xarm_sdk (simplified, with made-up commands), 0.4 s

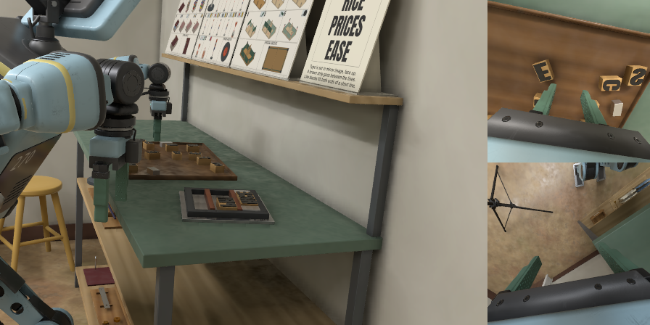R 380 -305 118, 0 0 -100, 0 100 0, 110. L 272 616 71, 0 0 -100, -26 97 0, 48. Base. Camera 626 -1198 410, -3 98 -22, 100 5 8
right.set_servo_cartesian([380.3, -304.7, 118.4, 180.0, 0.1, 180.0])
right.set_gripper_position(850)
left.set_servo_cartesian([272.5, 615.9, 71.1, 179.9, 0.2, -165.2])
left.set_gripper_position(369)
base.move(0.0, 0.0, 0.0)

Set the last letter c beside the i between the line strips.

right.set_servo_cartesian([380.2, -304.7, 117.7, 180.0, 0.0, 180.0])
left.set_servo_cartesian([231.5, 693.3, 58.8, 179.2, 0.1, -151.1])
base.move(0.1, 0.0, 0.0)
